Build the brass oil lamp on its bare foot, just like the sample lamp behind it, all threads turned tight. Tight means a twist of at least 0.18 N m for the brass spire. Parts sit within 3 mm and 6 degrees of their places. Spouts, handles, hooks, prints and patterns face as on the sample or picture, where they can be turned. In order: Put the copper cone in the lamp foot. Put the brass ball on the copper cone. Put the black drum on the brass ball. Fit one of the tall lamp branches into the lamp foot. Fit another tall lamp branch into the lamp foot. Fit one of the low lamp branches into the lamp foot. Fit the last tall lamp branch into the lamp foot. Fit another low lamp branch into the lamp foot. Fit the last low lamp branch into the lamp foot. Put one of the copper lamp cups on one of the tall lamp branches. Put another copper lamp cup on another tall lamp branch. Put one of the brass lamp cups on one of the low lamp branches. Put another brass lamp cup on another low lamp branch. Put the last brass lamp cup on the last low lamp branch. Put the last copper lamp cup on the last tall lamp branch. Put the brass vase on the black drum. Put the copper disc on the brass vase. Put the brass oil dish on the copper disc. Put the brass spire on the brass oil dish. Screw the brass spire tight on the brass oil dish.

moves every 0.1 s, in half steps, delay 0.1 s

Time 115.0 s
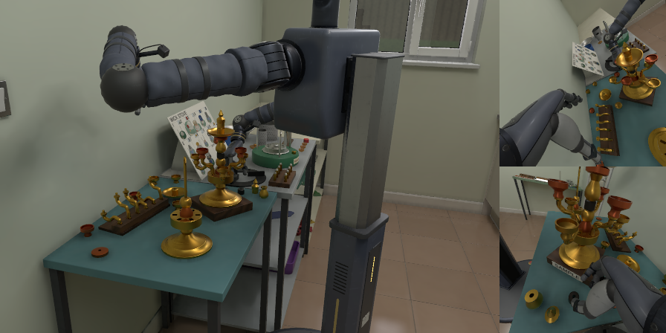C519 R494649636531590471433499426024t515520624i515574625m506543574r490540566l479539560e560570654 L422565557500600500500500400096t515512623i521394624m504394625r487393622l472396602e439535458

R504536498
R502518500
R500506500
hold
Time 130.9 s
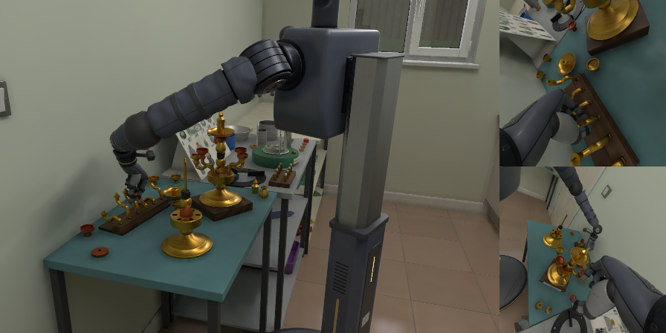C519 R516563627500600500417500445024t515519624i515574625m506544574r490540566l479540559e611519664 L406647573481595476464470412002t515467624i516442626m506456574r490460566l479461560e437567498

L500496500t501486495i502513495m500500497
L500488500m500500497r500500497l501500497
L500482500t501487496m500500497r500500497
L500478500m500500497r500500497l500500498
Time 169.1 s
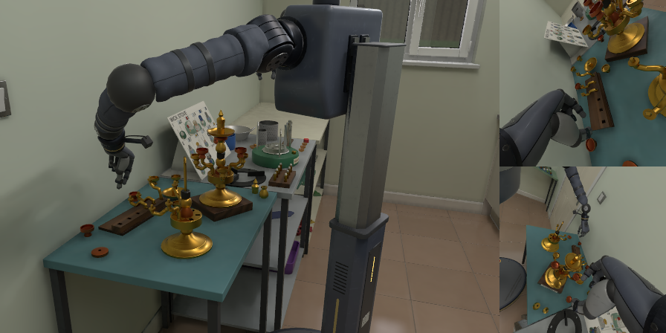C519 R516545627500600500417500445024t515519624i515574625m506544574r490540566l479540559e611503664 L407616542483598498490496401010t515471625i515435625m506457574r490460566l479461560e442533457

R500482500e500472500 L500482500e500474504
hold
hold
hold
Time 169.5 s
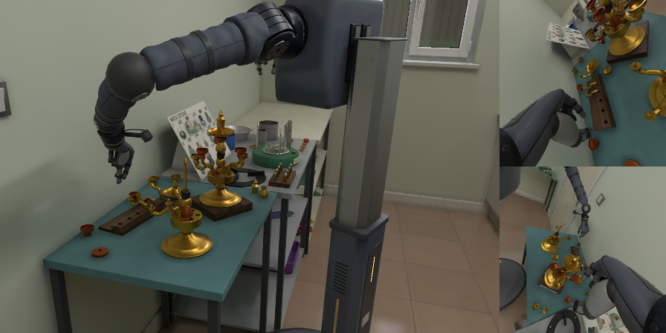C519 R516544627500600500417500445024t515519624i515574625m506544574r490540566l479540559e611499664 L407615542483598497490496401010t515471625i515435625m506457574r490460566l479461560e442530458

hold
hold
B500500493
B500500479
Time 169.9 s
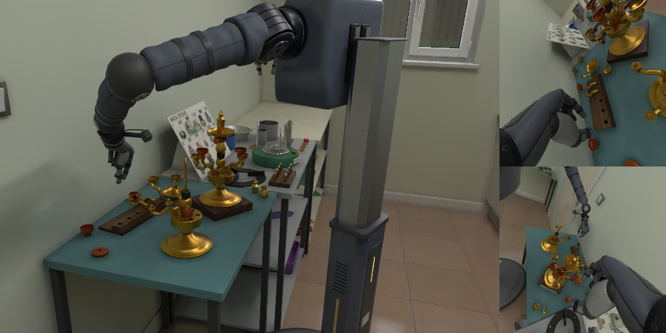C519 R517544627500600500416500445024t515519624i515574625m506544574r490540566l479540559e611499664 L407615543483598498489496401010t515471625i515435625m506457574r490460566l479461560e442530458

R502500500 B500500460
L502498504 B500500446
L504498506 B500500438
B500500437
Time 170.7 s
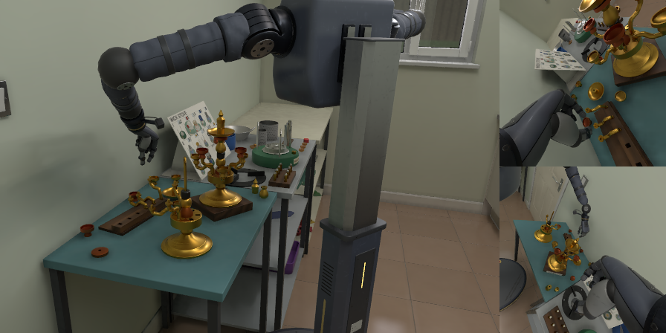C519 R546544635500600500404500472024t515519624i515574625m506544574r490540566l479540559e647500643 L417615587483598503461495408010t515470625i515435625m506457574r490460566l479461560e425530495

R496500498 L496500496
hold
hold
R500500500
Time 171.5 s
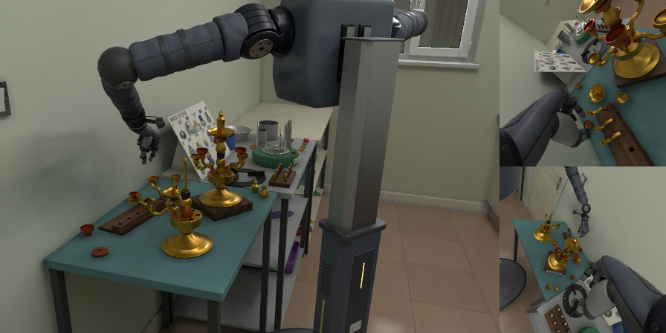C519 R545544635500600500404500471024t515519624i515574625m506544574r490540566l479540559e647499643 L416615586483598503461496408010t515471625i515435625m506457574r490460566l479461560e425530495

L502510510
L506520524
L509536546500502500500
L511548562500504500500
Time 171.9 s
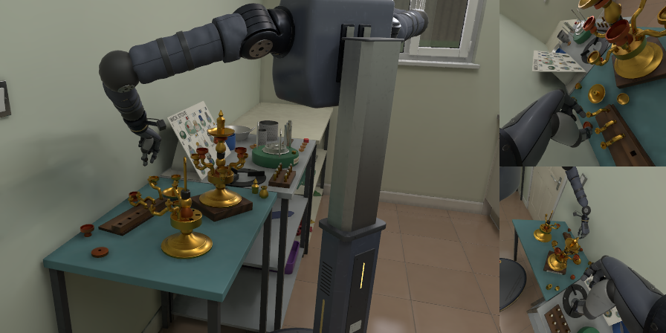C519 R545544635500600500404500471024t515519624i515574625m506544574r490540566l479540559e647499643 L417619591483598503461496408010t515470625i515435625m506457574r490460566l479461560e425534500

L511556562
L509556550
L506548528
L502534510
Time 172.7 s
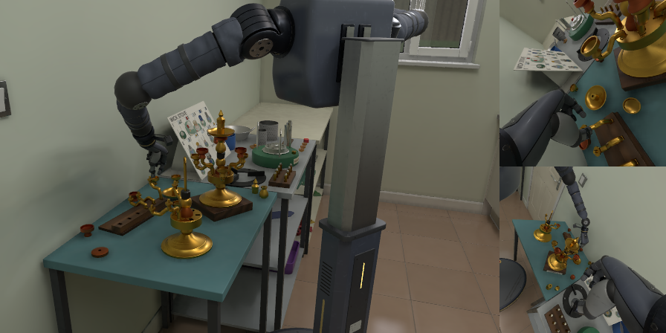C519 R545544635500600500404500472024t515519624i515574625m506544574r490540566l479540559e647499643 L419633602483598503460496409010t515470625i515435625m506457574r490460566l479461560e428545513

L500510500500502502500
L500520500
L500534500
L500542500
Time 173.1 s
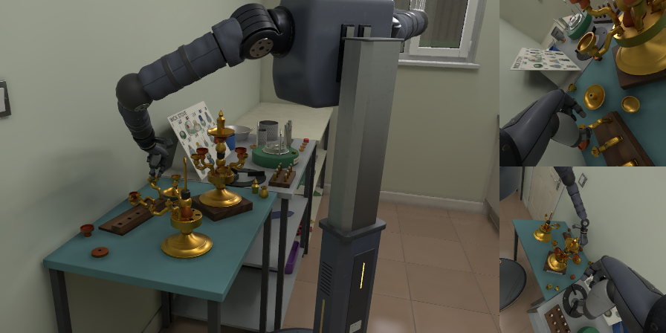C519 R545544635500600500404500472024t515519624i515574625m506544574r490540566l479540559e647499643 L419638602482598503459495409010t515470625i515435625m506457574r490460566l479461560e429548514

L500542500
L500534500
L500526500
L500520498
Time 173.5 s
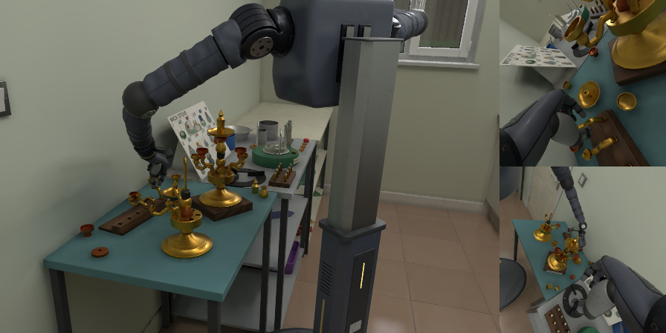C519 R545544635500600500404500472024t515519624i515574625m506544574r490540566l479540559e647499643 L419645602482598503459495409010t515470625i515435625m506457574r490460566l479461560e432553517

L500510500
hold
L500500500
Lt500495500i500503500
Li500504500
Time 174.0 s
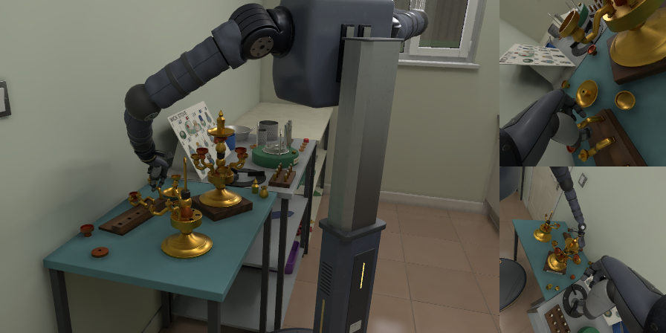C519 R545544635500600500404500472024t515519624i515574625m506544574r490540566l479540559e647499643 L419647602482598503459495409006t515468625i515437625m506457574r490460566l479461560e433553517

Lt500495500i500504500
Lt500495500i500504500
Lt500495500i500504500
Lt500500499i501505500
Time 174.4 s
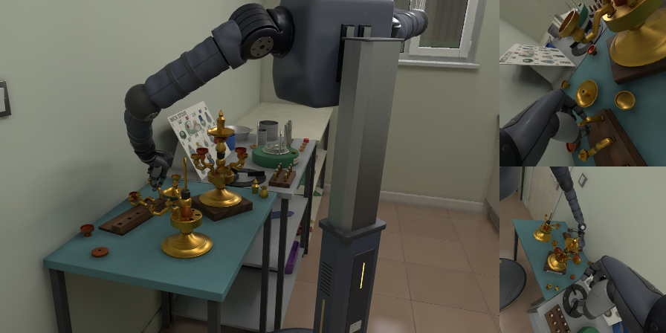C519 R545544635500600500404500472024t515519624i515574625m506544574r490540566l479540559e647499643 L419647602482598503459495409001t515464625i515440626m506457574r490460566l479461560e433553517

Lt501495498i501505498
Lt501489496i501509496m500500497r500500497l500500498
Lt502483495i502512495l501500497
L500492500m500500497r500500497
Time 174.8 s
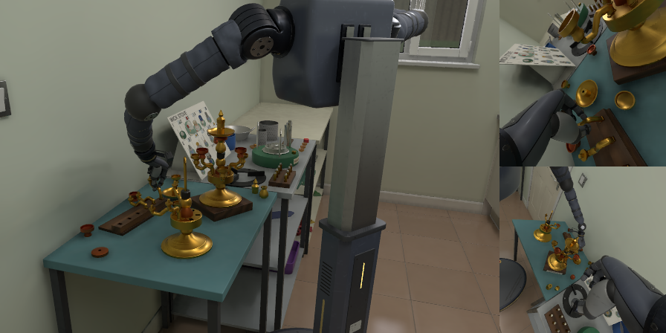C519 R545544635500600500404500472024t515519624i515574625m506544574r490540566l479540559e647499643 L419647602482598503459495409000t515463624i516442625m506456572r490460564l479461558e433553517

L500484500t501486495m500500497r500500497l501499497e490484498
L500478500i502513495m500500497r500500497
L500476500m500500497r500500497l500500498
L500478500m500500497r500500497l500500498
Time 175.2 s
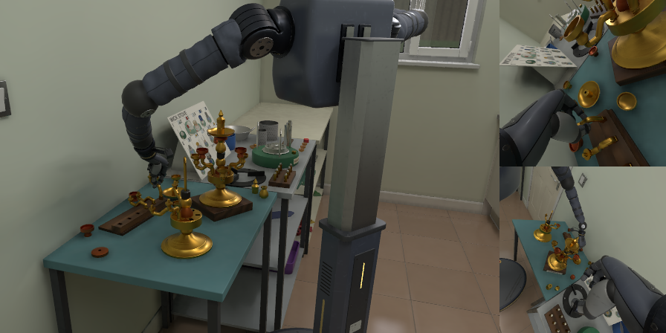C519 R545544635500600500404500472024t515519624i515574625m506544574r490540566l479540559e647499643 L419642602482598503459495409000t515463624i516441625m506456568r491460560l479460554e431550516

L500480500
Lm500500497r499499498l500499498
L500496500
Lm500500497r500499498l500499498
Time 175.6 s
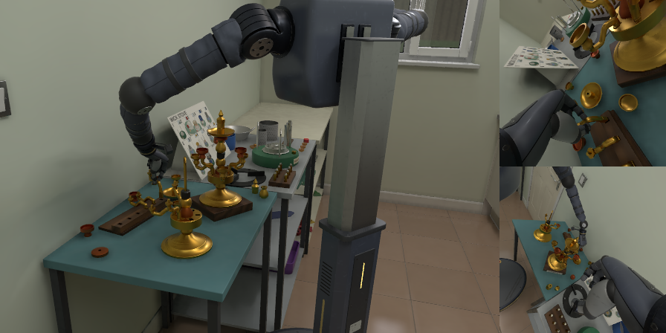C519 R545544635500600500404500472024t515519624i515574625m506544574r490540566l479540559e647499643 L419641602482598503459495409000t515463624i516441625m506456565r490459558l479459552e430549515

hold
L500496500
L504486496500504500500m500499499r499498499
L510476488500510502500
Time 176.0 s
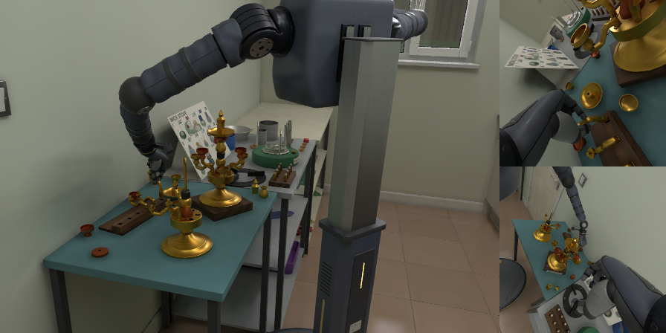C519 R545544635500600500404500472024t515519624i515574625m506544574r490540566l479540559e647499643 L420639602482598503457495410000t515463624i516441625m506455563r490458556l478459551e430548515

L522474474500520502500
L534476462500530500500
L538478456500536500500
L538478456500538500500
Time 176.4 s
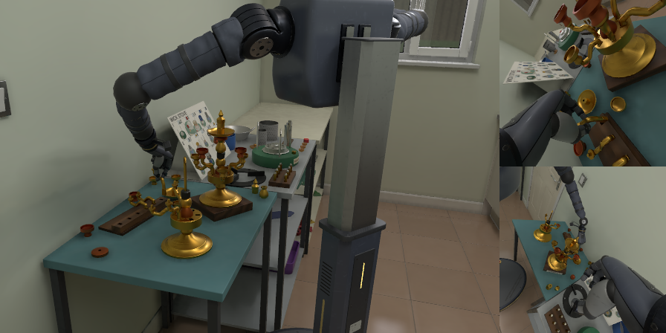C519 R545544635500600500404500472024t515519624i515574625m506544574r490540566l479540559e647499643 L427634594482598508438495422000t515463624i516441625m506455563r490457556l478459551e428544508

L538478456500538500500
L536478458500538500500
L536480458500538498500
L536482458500538498500
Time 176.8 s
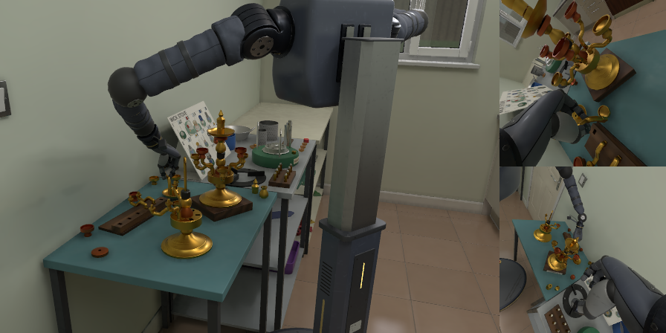C519 R545544635500600500404500472024t515519624i515574625m506544574r490540566l479540559e647499643 L435629585485598513418495442000t515463624i516441625m506455563r490457556l478459551e428541501

L532482460500538500500
L532484460498538500500e496482486
L532484460498536500500e494478488
L530484462500536500500
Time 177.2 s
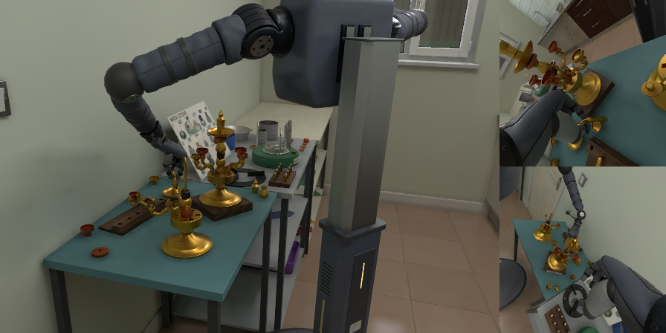C519 R545544635500600500404500472024t515519624i515574625m506544574r490540566l479540559e647499643 L442626577488598516406494467000t515463624i516441625m506455563r490457556l478459551e427537497

L528484462500538500500
L530486462500538498500
L528488462500538500500
L528488462500536500500
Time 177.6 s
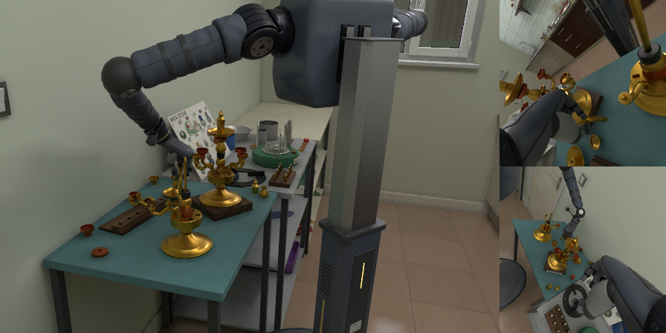C519 R545544635500600500404500472024t515519624i515574625m506544574r490540566l479540559e647499643 L448623569493598520400494495000t515463624i516441625m506455563r490457556l478459551e427535495

L526488464500536500500
L524488464500538500500
L524490466500538500500
L524490466500538498500
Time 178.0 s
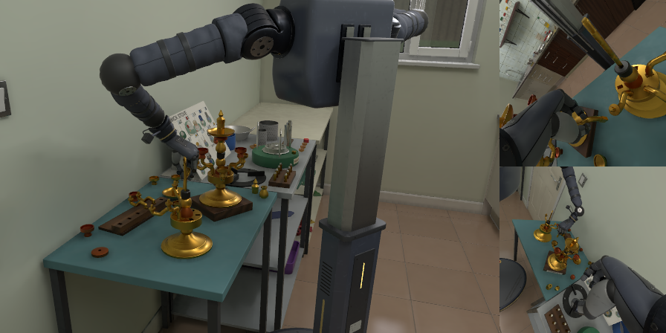C519 R545544635500600500404500472024t515519624i515574625m506544574r490540566l479540559e647499643 L454621561499598521403494523000t515463624i516441625m506455563r490457556l478459551e427533493

L522492466500538500500
L522492466500536500500
L522492468500536500500
L520492468500538500500
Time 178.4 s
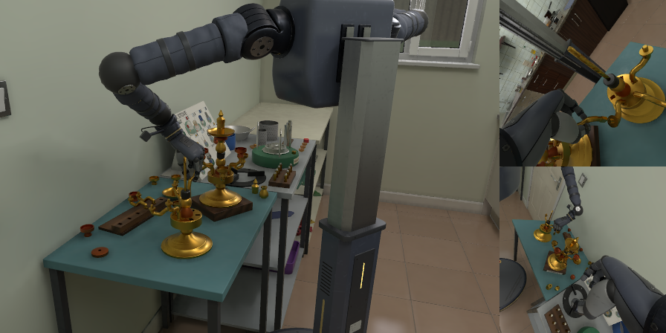C519 R545544635500600500404500472024t515519624i515574625m506544574r490540566l479540559e647499643 L459619554505598521413494549000t515463624i516441625m506455563r490457556l478459551e427532492

L520494468500538500500
L520494468500538498500
L518496470500538498500
L516496470500538500500
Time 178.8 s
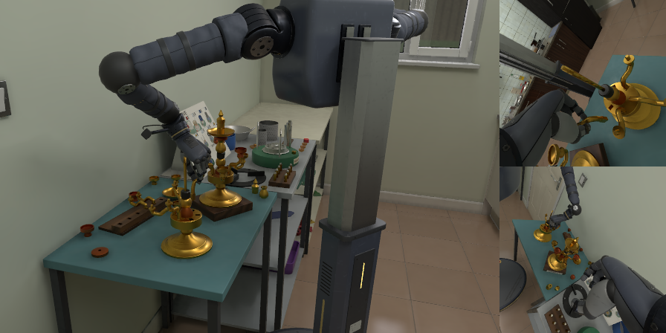C519 R545544635500600500404500472024t515519624i515574625m506544574r490540566l479540559e647499643 L463618548511598519428494569000t515463624i516441625m506455563r490457556l478459551e427532492

L518496470500538500500
L518496470498538500500
L516498470498538500500
L516498472500538500500
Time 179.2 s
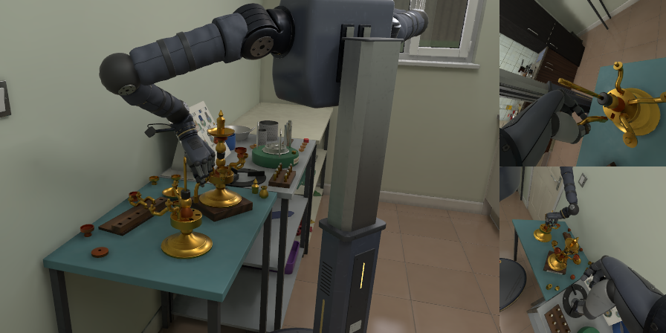C519 R545544635500600500404500472024t515519624i515574625m506544574r490540566l479540559e647499643 L467617542516598515450495586000t515463624i516441625m506455563r490457556l478459551e427533493

L516500472500538500500e498500508
L514500472500538500500
L514500474500538500500
L512502474500536498500t502487496
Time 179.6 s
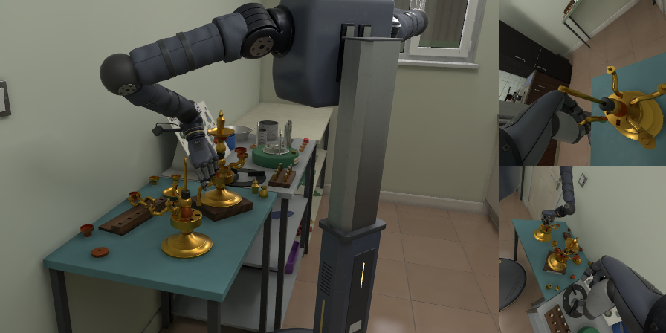C519 R545544635500600500404500471024t515519624i515574625m506544574r490540566l479540559e647499643 L470618535520597510480494598000t515463624i516441625m506455563r490457556l478459551e427534494

L504506478500532498500
L496512484500524500500
L488516490498512500500
L484516496498504500500
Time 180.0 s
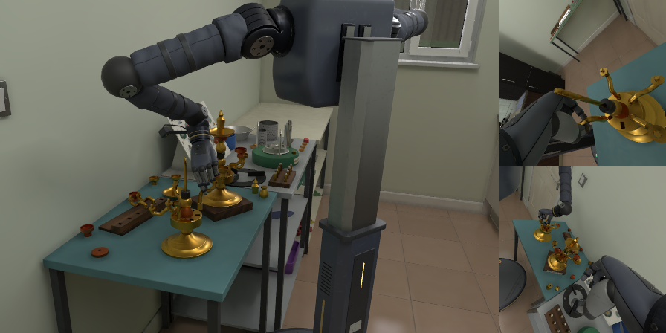C519 R545544635500600500404500472024t515519624i515574625m506544574r490540566l479540559e647499643 L469620532522597506494495600000t515463624i516441625m506455563r490457556l478459551e427535494

L490510500
hold
hold
hold
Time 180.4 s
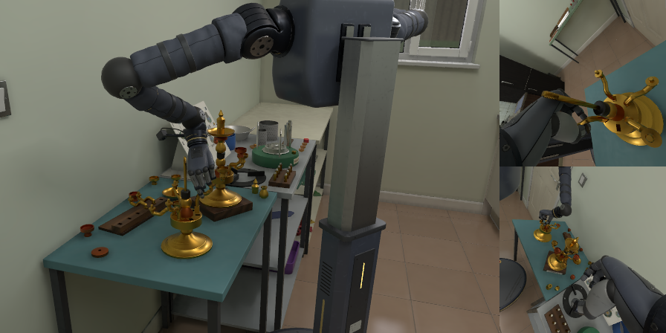C519 R545544635500600500404500472024t515519624i515574625m506544574r490540566l479540559e647499643 L468621532522597506494495600000t515463624i516441625m506455563r490457556l478459551e427535495

hold
L502502498502498502500
L504506498502494502500
hold
L500504500
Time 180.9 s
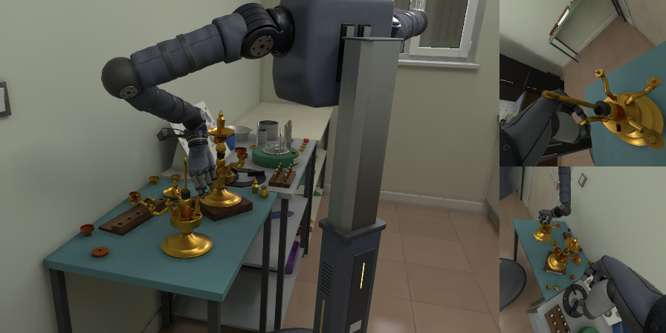C519 R545544635500600500404500472024t515519624i515574625m506544574r490540566l479540559e647499643 L469622531521598508492494599000t515463624i516441625m506455563r490457556l478459551e428535494

L500504502
L500506500
L500506500
L500506500
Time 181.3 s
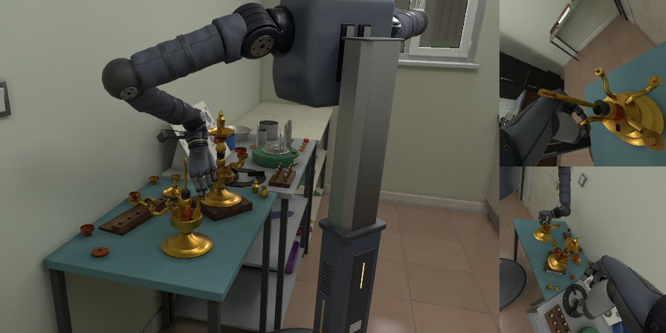C519 R545544635500600500404500472024t515519624i515574625m506544574r490540566l479540559e647499643 L469623532521598508492494599000t515463624i516441625m506455563r490457556l478459551e428536494

hold
hold
hold
L500508500
L500514500
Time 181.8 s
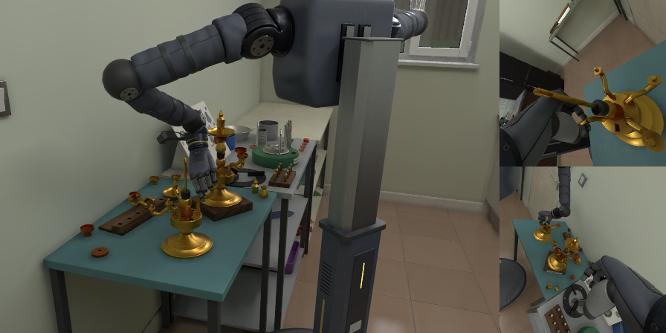C519 R545544635500600500404500472024t515519624i515574625m506544574r490540566l479540559e647499643 L469625532521598508492494599000t515463624i516441625m506455563r490457556l478459551e428537495

L500518500
L500516500t502489497i502509497
L502510498t501496499i501503499
Lt500501500i500499500
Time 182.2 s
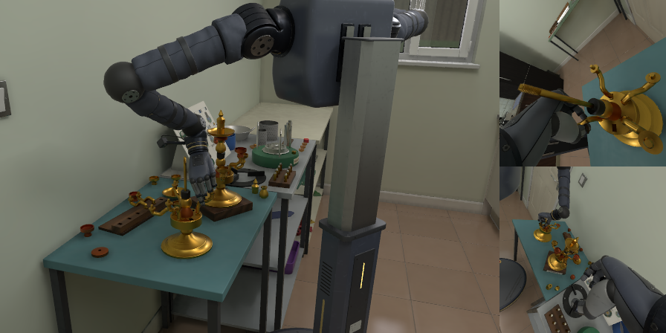C519 R545544635500600500404500472024t515519624i515574625m506544574r490540566l479540559e647499643 L469628532521598508492494599000t516463625i516441625m506455563r490457556l478459551e428538496

L500500500t500502500i499498500
Lt500503500i499497500
Lt500504500i499497500
Lt500505500m500500502r500501501l500501501
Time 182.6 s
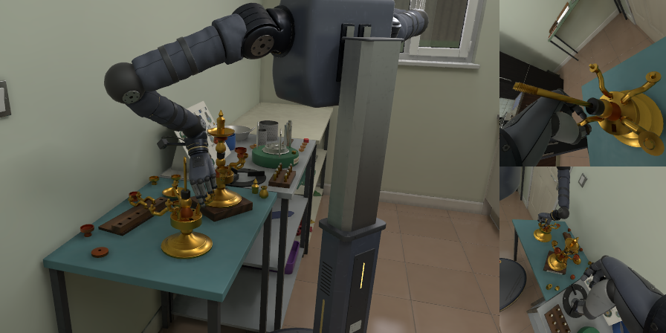C519 R545544635500600500404500472024t515519624i515574625m506544574r490540566l479540559e647499643 L469628532521598508492494599005t515466625i515438625m506455563r490457556l478459551e428538496

Lr500501502l501502503
Lm500501507r500502506l501502505
Lm500501504r500501504
L502496500m500501506
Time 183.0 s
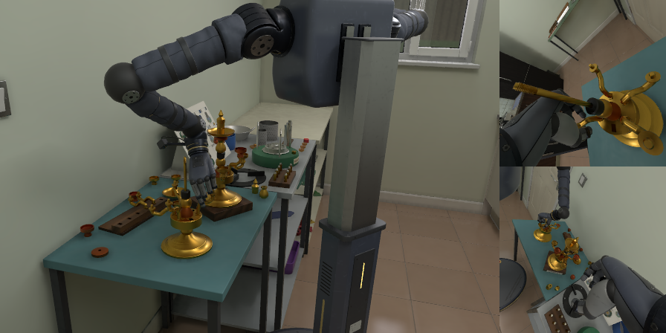C519 R545544635500600500404500472024t515519624i515574625m506544574r490540566l479540559e647499643 L469628532521598508492494599009t515470625i515436625m507456567r490459560l479461555e428538496

L504486500m500500505r500500502l500500502
L506476500500498500500m500500505
L506470504500486502500r500500502l500500502
L504468508500474504500r500500502
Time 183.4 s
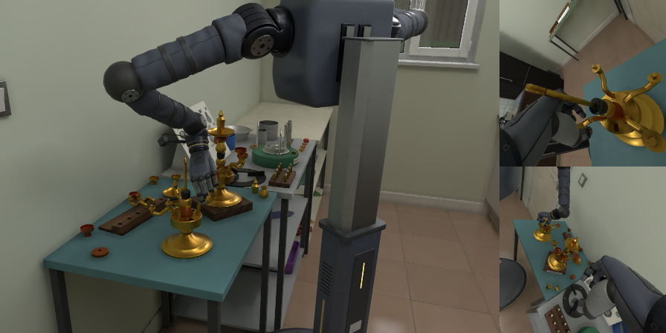C519 R545544635500600500404500472024t515519624i515574625m506544574r490540566l479540559e647499643 L470623532520598508488494599009t515470625i515436625m507457574r490459563l478461558e428536494

L498472510500466504500r500500502l501500502
L496474512500464502500r500500502
L494476512500462502500
L492478514500462504500
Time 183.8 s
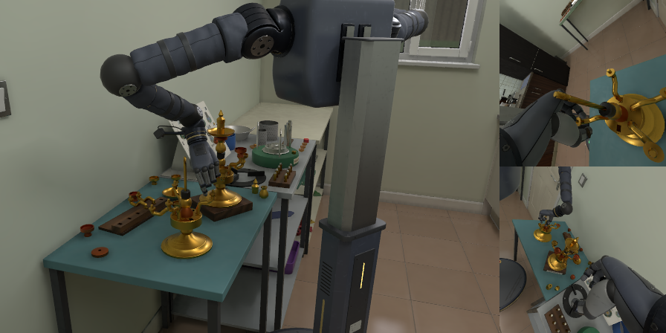C519 R545544635500600500404500472024t515519624i515574625m506544574r490540566l479540559e647499643 L469618535515598513462493592009t515470625i515436625m507457574r490459565l479461559e427532491

L492482516498462504500
L490482518498462504500
L488486520498462504500
L486488520500462502500
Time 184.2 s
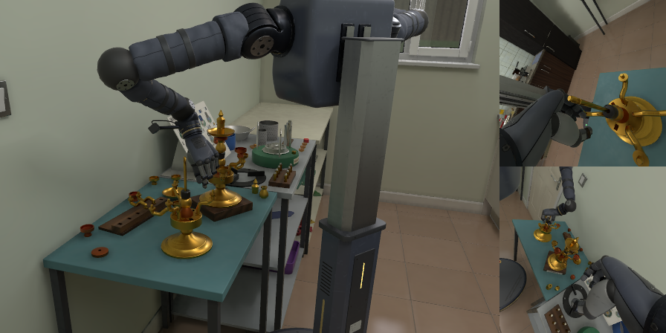C519 R545544635500600500404500472024t515519624i515574625m506544574r490540566l479540559e647499643 L467614539507599514438493578009t515470625i515436625m507457574r490459565l479461559e427528489

L484490520500462502500
L484490522498462502500
L484494524498462504500
L482496524498462504500
